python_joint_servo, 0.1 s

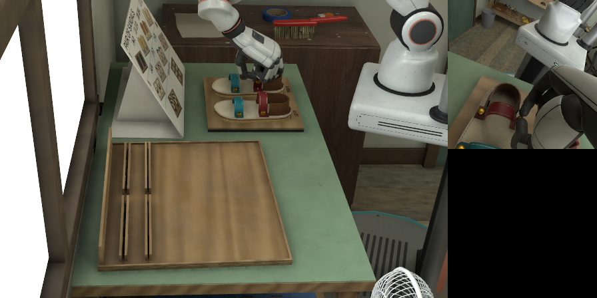R joints -20 30 102 -36 102 161, 460 87 59, 6 -18 -98, -98 -22 -2, 0, tips 25 52 155, 26 79 157, 9 64 89, -15 60 80, -31 59 73. Torso joints 533. Base. Camera 87 1765 923, 23 -81 -54, -96 -29 4
arm.servo_j([-0.343, 0.518, 1.787, -0.630, 1.784, 2.807])
arm.gripper.move(0.000)
arm.move_thumb(0.025, 0.052, 0.155)
arm.move_index(0.026, 0.079, 0.157)
arm.move_middle(0.009, 0.064, 0.089)
arm.move_ring(-0.015, 0.060, 0.080)
arm.move_little(-0.031, 0.059, 0.073)
torso.move(0.533)
base.move(0.000, 0.000, 0.000)

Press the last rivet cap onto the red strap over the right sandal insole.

arm.servo_j([-0.346, 0.536, 1.788, -0.626, 1.764, 2.818])
arm.move_thumb(0.025, 0.060, 0.151)
arm.move_index(0.027, 0.072, 0.154)
arm.move_ring(-0.014, 0.060, 0.079)
arm.move_little(-0.030, 0.059, 0.073)
